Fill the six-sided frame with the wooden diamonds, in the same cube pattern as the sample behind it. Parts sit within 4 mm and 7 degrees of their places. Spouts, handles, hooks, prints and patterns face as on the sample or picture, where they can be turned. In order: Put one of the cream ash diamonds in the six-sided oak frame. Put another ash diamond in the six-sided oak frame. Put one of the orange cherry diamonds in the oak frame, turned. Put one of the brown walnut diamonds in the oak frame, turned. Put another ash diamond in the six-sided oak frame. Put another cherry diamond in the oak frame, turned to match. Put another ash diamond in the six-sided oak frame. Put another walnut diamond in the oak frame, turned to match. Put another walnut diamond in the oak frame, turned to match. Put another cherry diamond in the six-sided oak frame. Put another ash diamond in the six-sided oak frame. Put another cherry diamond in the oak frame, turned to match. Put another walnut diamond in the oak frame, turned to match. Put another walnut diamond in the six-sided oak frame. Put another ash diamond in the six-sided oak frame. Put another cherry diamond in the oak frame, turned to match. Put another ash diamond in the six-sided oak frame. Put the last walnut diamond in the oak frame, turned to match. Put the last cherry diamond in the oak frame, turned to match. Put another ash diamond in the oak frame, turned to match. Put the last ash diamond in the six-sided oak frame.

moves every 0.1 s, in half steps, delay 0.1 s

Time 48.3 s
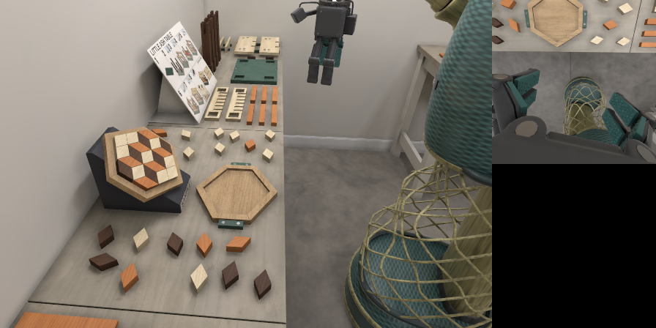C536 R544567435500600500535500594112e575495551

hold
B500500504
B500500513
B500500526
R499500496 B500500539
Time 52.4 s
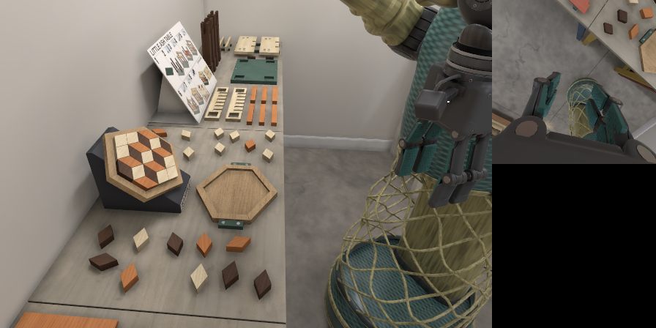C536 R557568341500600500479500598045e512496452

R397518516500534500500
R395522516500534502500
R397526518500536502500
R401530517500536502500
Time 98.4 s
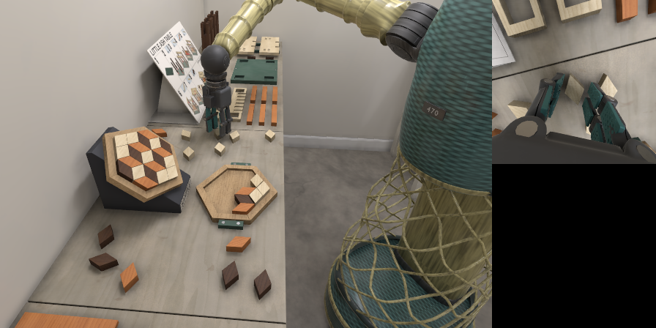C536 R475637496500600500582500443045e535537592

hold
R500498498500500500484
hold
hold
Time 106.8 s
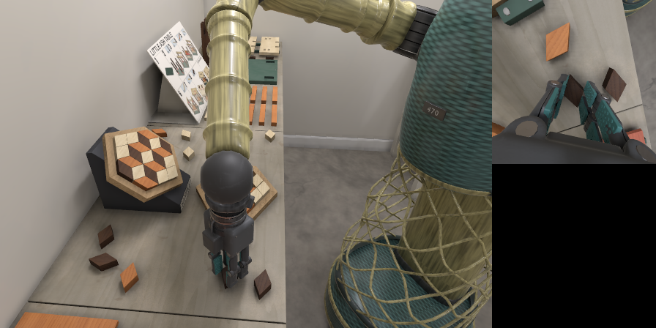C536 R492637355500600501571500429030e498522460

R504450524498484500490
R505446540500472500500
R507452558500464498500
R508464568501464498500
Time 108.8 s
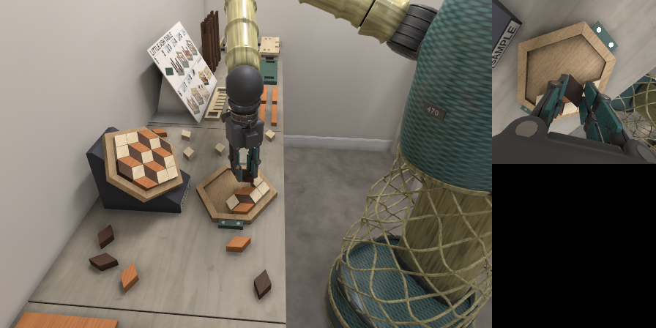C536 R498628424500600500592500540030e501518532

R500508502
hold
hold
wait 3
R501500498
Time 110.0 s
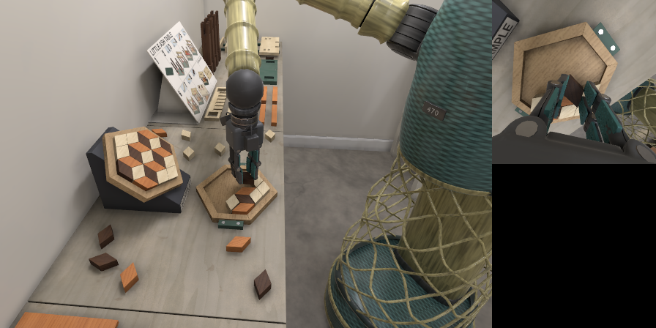C536 R498629425500600500590500543030e500520533

R505520495
R507516496
R507508496
R505504497500500500515
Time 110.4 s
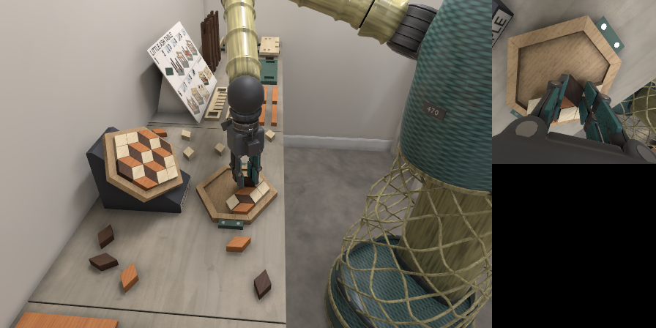C536 R499633424500600500590500543030e499521532

hold
hold
hold
hold
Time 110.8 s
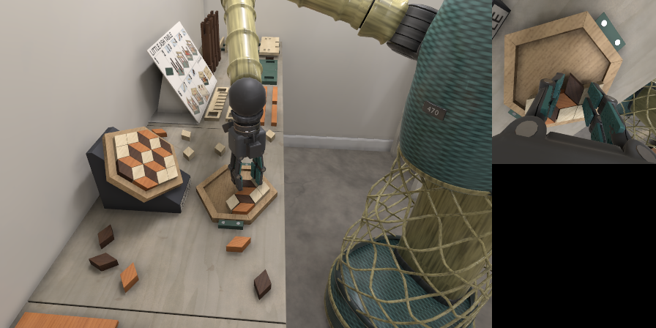C536 R500634423500600500590500543045e499522531

hold
R496484493
R488470482
R469466456
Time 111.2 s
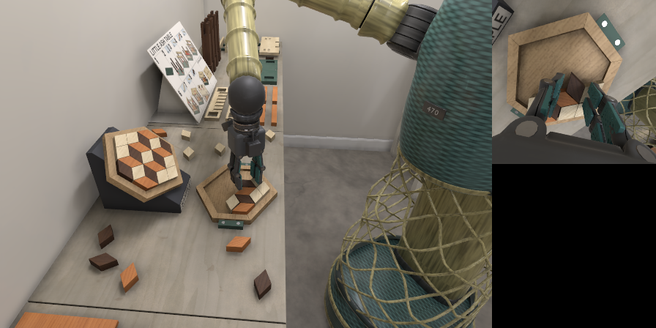C536 R499630422500600500590500543045e499520530

R451474431500498500500
R440486418
R433496417
R430500420
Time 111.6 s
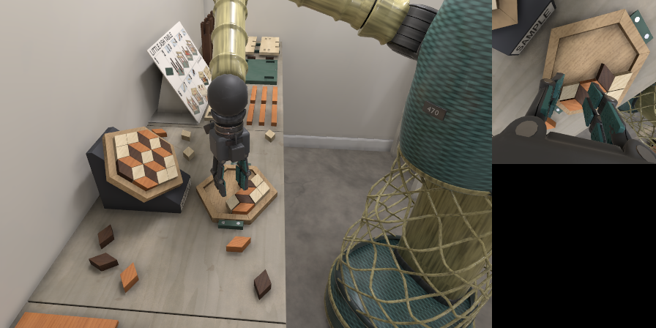C536 R487627406501600500590499544045e496520515

R426500421
R423500424
R420500428
R415500434499498502500
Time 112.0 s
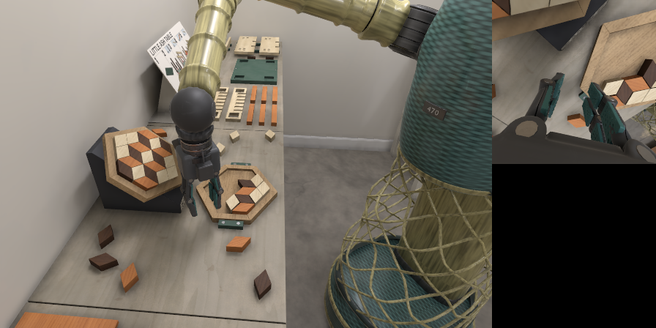C536 R473627391501600500590499544045e493523502

R412500438
R405500446
R401500455
R398502468
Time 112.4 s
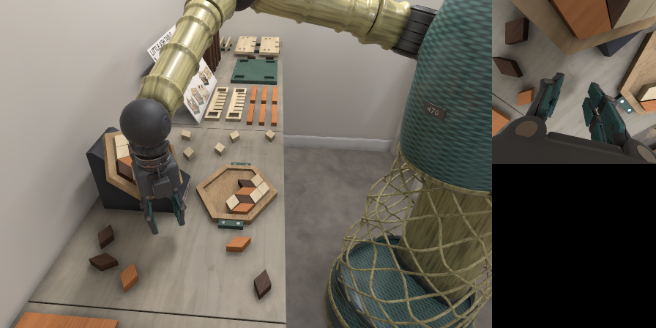C536 R453626378501600500590499544045e492529487

R393500482
R392502496500498502500
R397504510
R422512518
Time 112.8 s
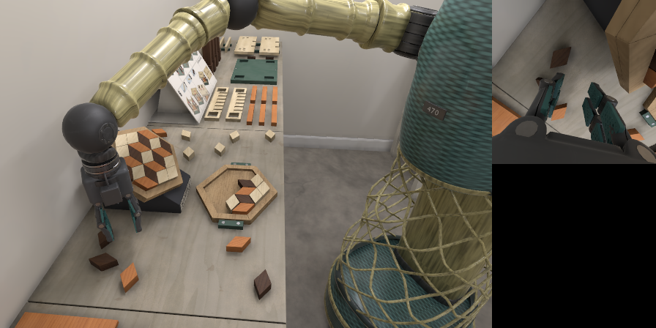C536 R431627374502600500589498545045e491538474

R447516519
R470514513
R487510507
hold
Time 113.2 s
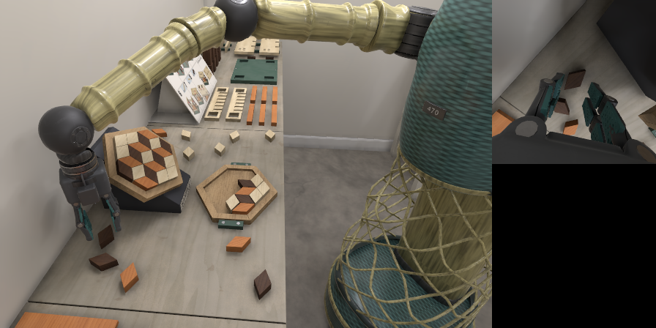C536 R421630377502600500589499545045e491544470

R500500500
R500500500
hold
hold
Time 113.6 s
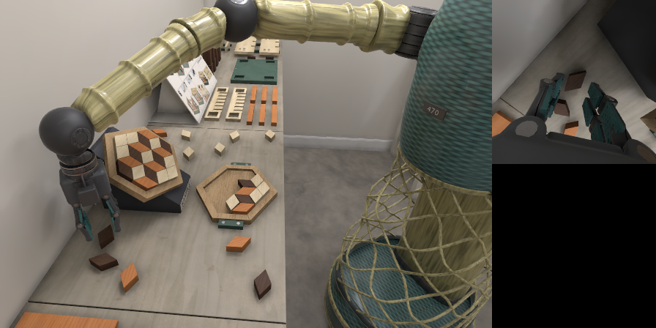C536 R420630377501600500589499545045e491544470

hold
R502508500
R502520500500502500500
R500528498
R500528498
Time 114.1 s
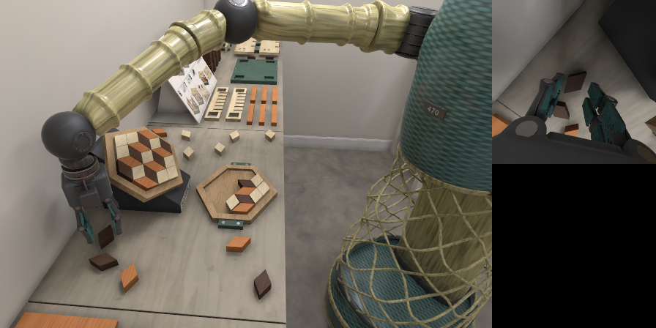C536 R420634377501600500590499544045e491546469

R502522500
R502512501
hold
R500500500
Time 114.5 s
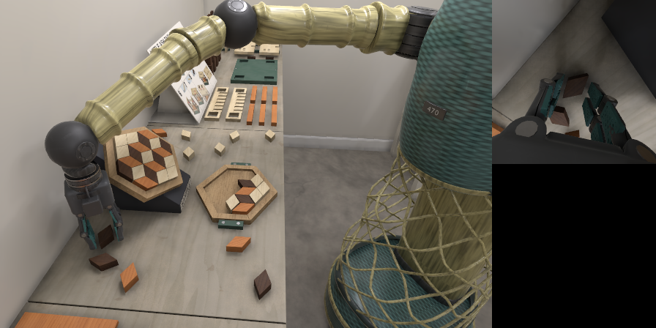C536 R420637377501600500590499544045e491548469

R500500498500502500484
hold
hold
hold
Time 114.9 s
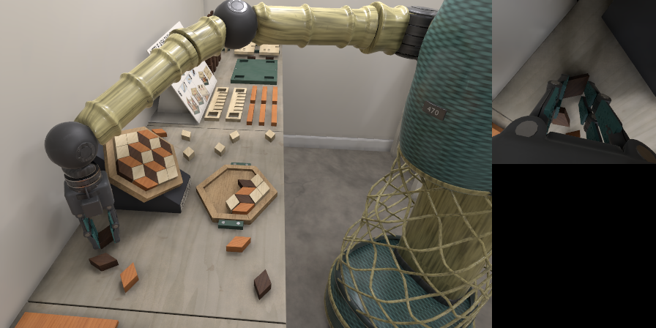C536 R420637377501600500590499544030e491548469

hold
hold
R502488500500500502490
R505476497500498502490
R517456486500488500490
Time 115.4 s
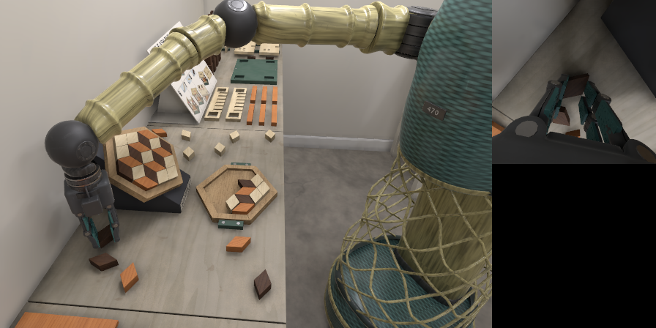C536 R421635377500600500590500544030e491546469

R533446476500478498500
R556448468500472500500
R580462465500466500500
R597480475500464500500
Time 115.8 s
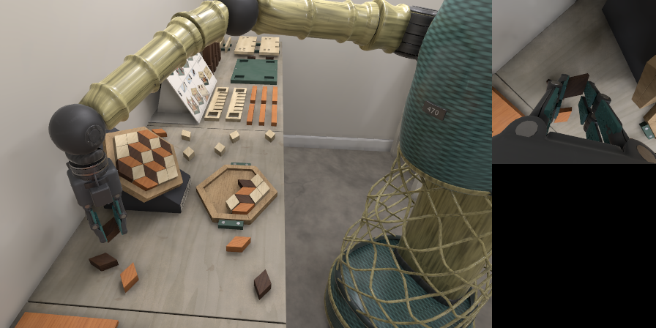C536 R430626371500600500581500559030e491540471

R603492490500464498500
R603500511500464498500
R601500526501464498500
R597500539501464498500
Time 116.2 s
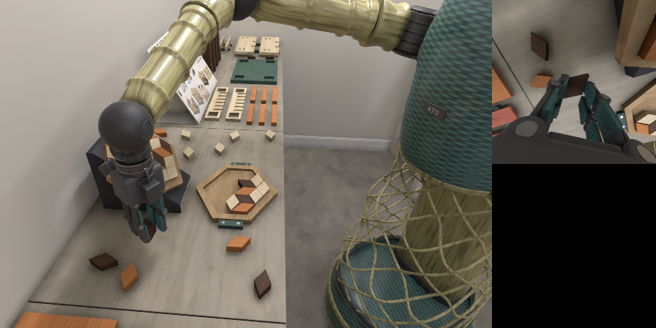C536 R454624372499600500559501581030e491532482

R594500550501464498500
R586502560501464498500
R579502568500464498500
R573504575501464496500
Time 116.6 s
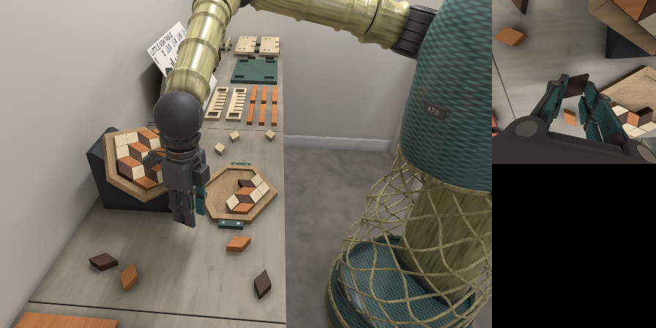C536 R473624385499600499535501594030e492527497

R562504580501464498500
R549514571501468498500
R536522555501476498500
R520526534501484498500
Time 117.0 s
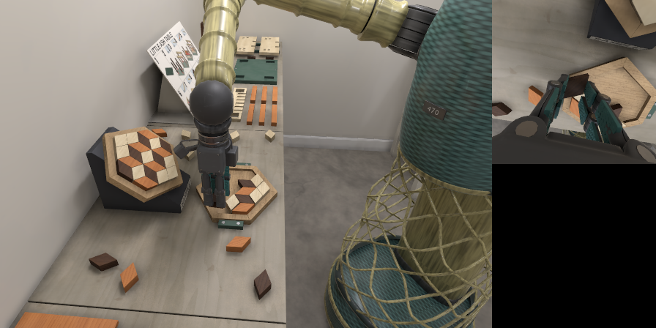C536 R483626398500600500515500599030e493527510

R508522517500488500500
R501512506
R500504502
hold
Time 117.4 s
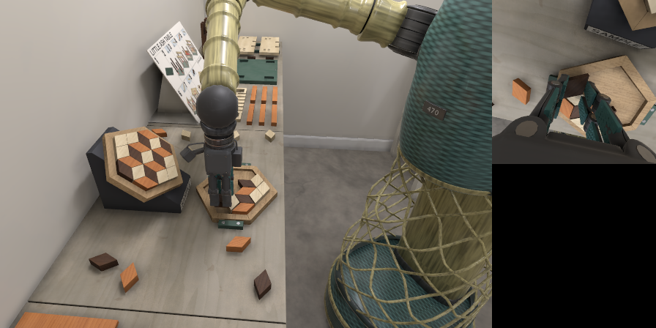C536 R485630402500600500508500600030e493529514

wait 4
R501508498
R503514497
R507512496
R510506498
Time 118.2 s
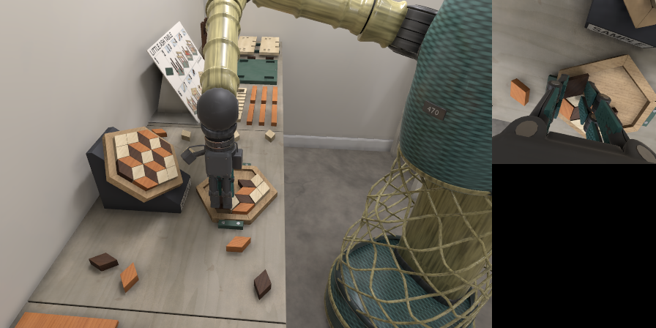C536 R485631402500600500508500600030e493529513

R508504498
R504504499
R502506500
R502506500500500500515
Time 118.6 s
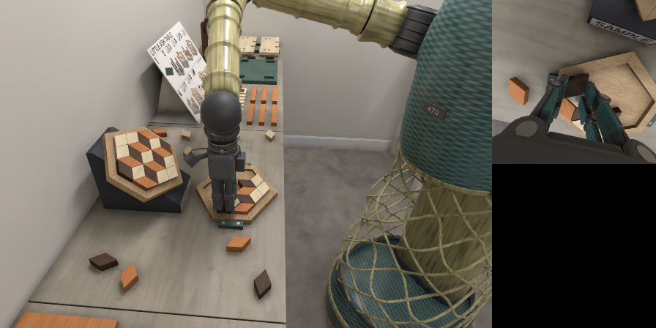C536 R487633401500600500508500600030e493530513

hold
R500502500
R500500500
hold
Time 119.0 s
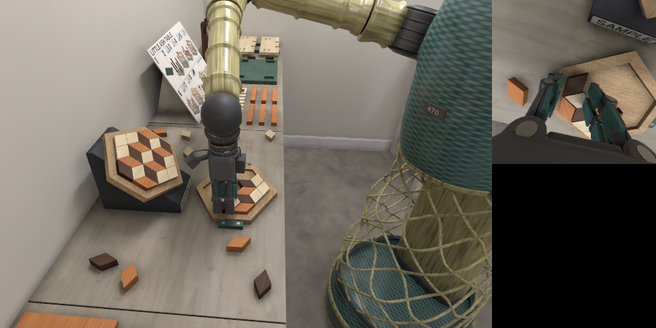C536 R487633401500600500508500600045e493530513

hold
R502488491
R506478480
R514474456
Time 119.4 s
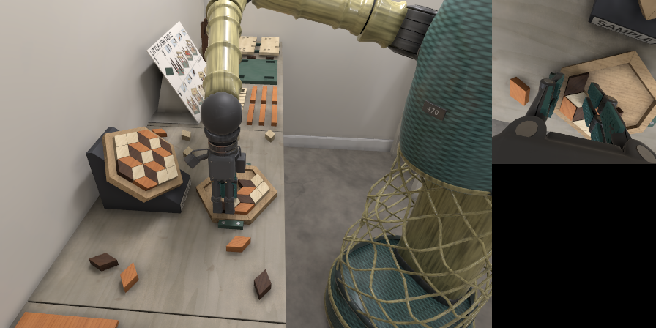C536 R487632400500600500508500600045e493530512

R523478433
R526486420
R526496418
R522504429
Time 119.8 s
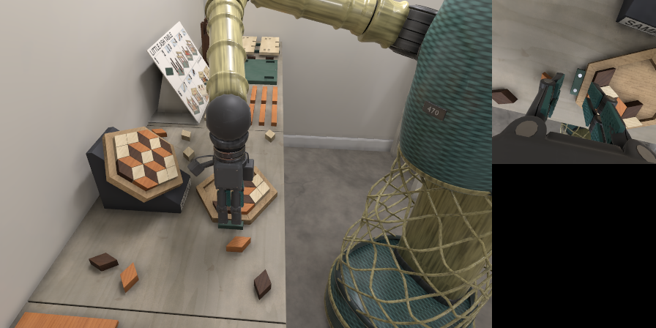C536 R492628386500600500508500600045e492527501

R519508442
R512510462
R508510480
R502506491
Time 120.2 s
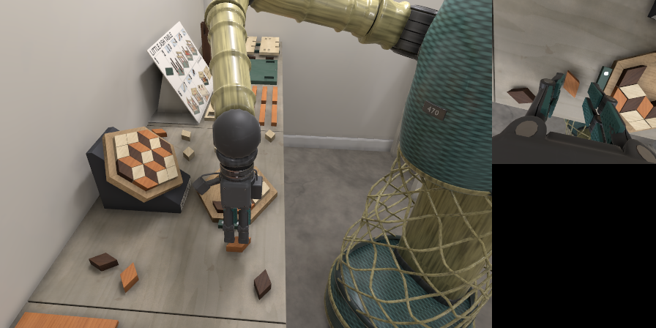C536 R495630375500600500508500600045e492528488

hold
R502498500500500500500
hold
hold
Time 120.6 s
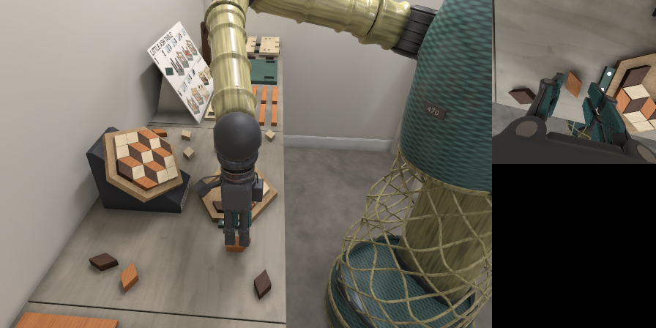C536 R496630374500600500508500600045e492529486

hold
hold
R500500502
hold
R500500500
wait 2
R500510500
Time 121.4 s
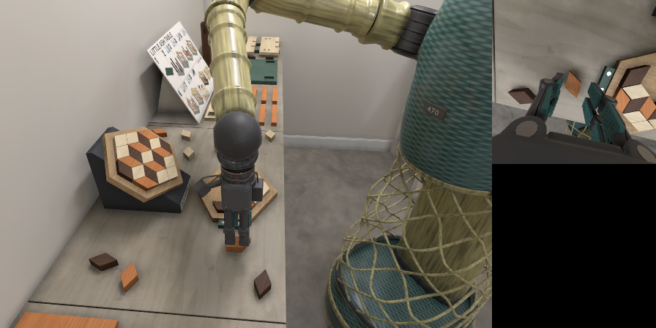C536 R496630375500600500508500600045e492528487

R500522500
R500528498
R500528498500498500500
R502520500
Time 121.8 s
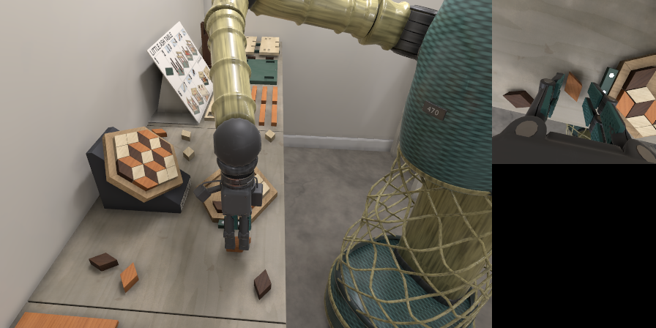C536 R495634375500600500508500600045e491531486

R502512500
hold
hold
R500500500500500500484
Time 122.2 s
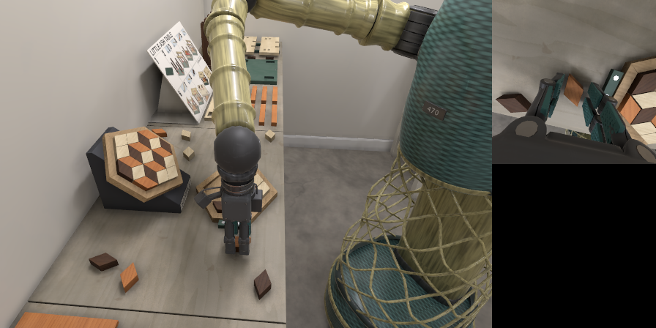C536 R496637374500600500507500600045e491532485

hold
hold
hold
hold
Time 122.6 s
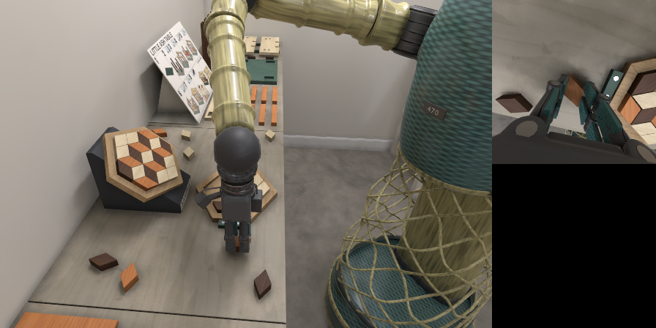C536 R495637375500600500507500600030e491532485

hold
R502484501500500500490
R502466510500500500490
R503446532500500500490
R505438554e507470566
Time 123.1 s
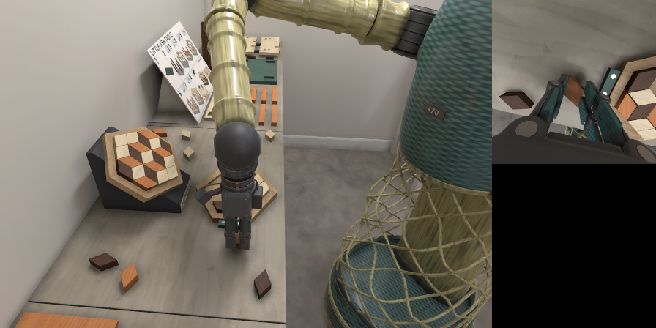C536 R496634375500600500507500600030e491530487

R506450577
R507472593
R509488599
R509496599502502500500
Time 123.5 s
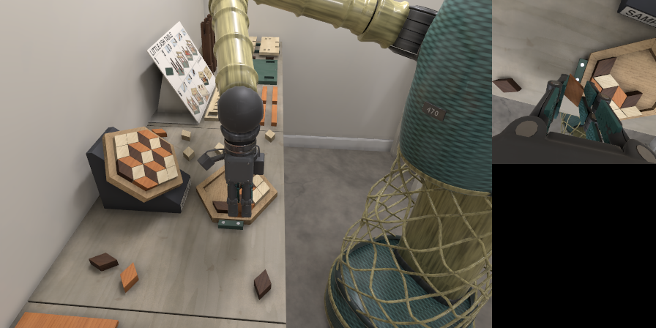C536 R497624393500600499507501600030e494524509

R507500601
R507500601
R507502601
R508506595
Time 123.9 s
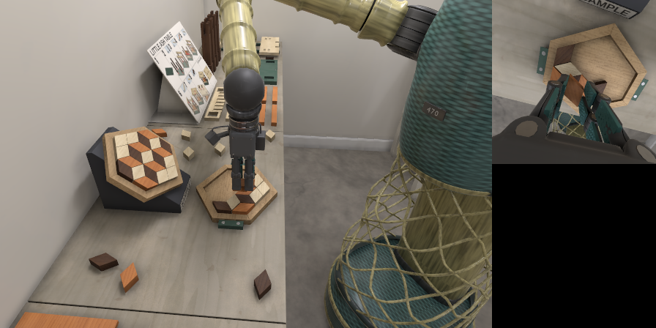C536 R498623412500600499508501600030e497524525

R507516581e523520581
R506524562
R502528536
R501522514
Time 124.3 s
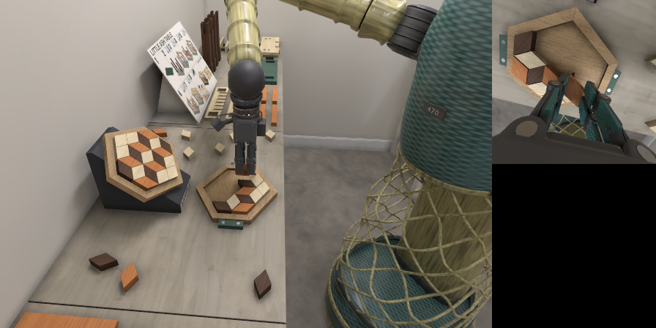C536 R499626430500600500508500600030e502527543

R500510502
R502502500
hold
hold
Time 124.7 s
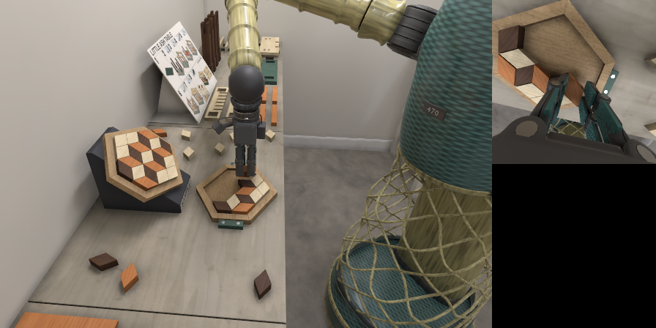C536 R499630432500600500508500600030e502528544

R500508498
R501516498
R503518497
R505514495
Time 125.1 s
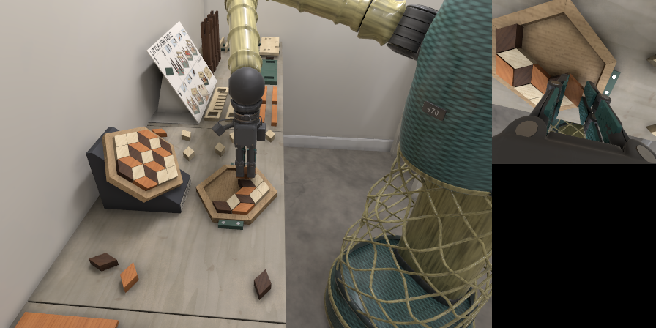C536 R499632432500600500508500600030e501529543

R505508495
R503504497500500500515
hold
hold
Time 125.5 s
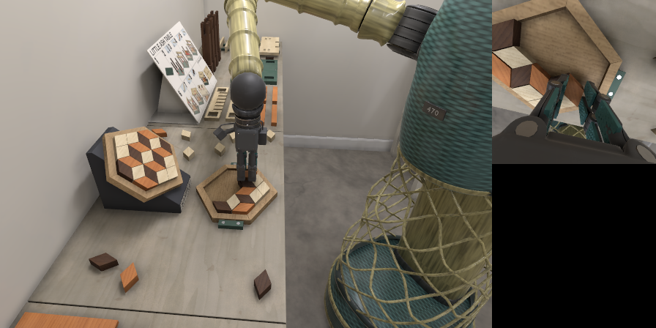C536 R500633431500600500508500600030e501530542

hold
R501500498
hold
hold
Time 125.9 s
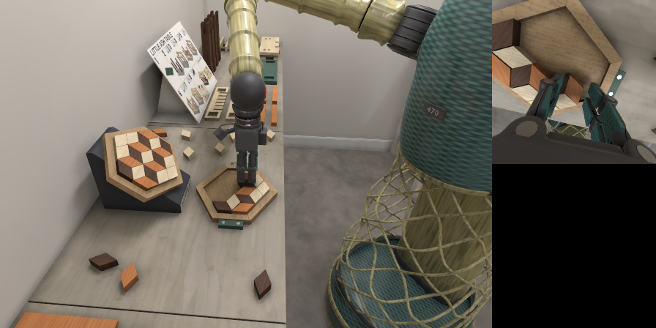C536 R500634431500600500508500600045e501530542

hold
R501486506500504500500
R506472515500510500500
R515464538500520500500
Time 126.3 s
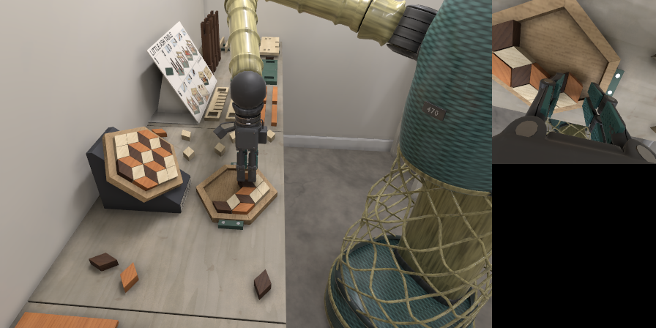C536 R500632432500600500510500599045e501529543

R521468563500530500500
R525480578500534500500
R527492582500534498500e550520589
R528498584501534498500e552530592
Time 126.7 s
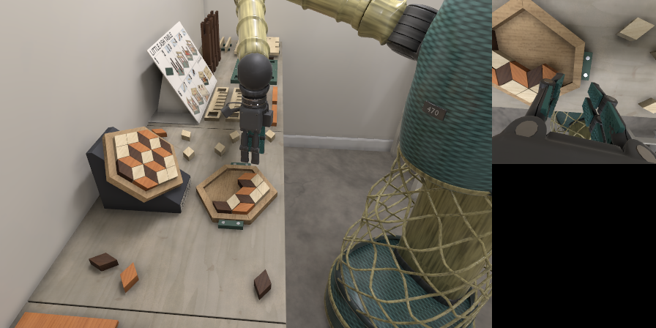C536 R505626448500600499534501594045e511530562

R528500586502534500500
R528500586502534500500
R528500584502534500500
R527500582502534500500
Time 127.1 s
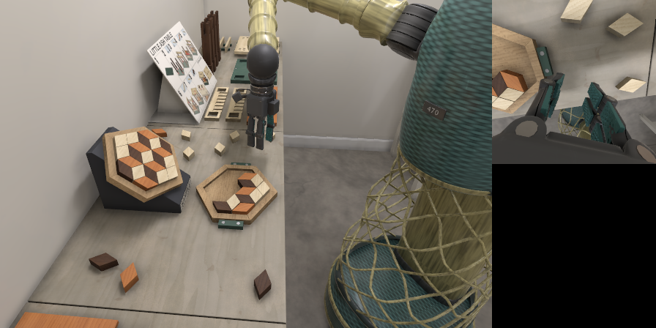C536 R510626465500600499555500584045e521535578

R528500584502534500500
R528500584502534500500
R527502580500534500500
R524510568502528500500
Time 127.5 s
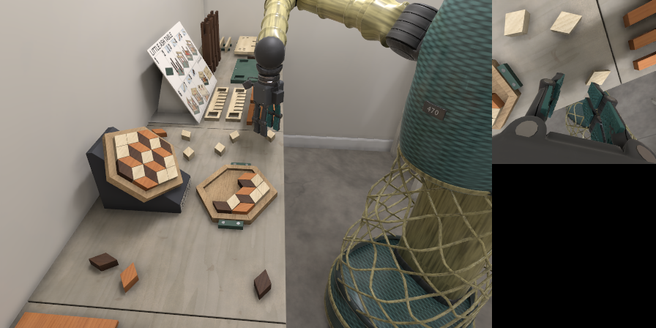C536 R516626483500600499574500567045e539546597

R519516555502524500500
R510518535502516500500
R506514517502510500500
R501508506
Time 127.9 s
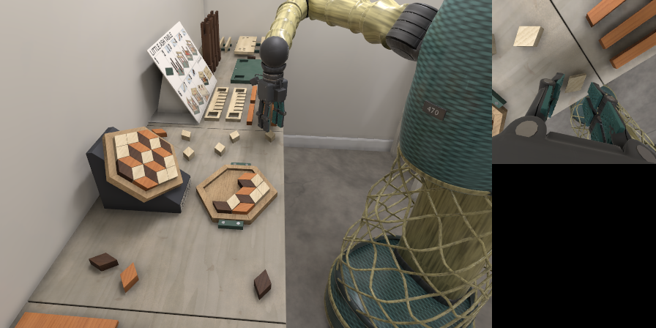C536 R519630493500600499584500555045e554558607

hold
hold
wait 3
R501498498
hold
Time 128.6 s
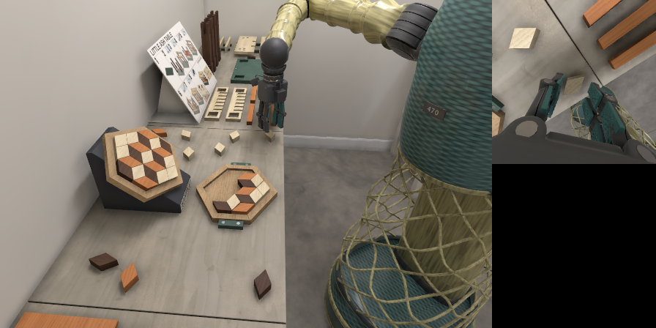C536 R519630494500600500584500554045e555558608

R500500498
R500500498
hold
R500500498
R500510498
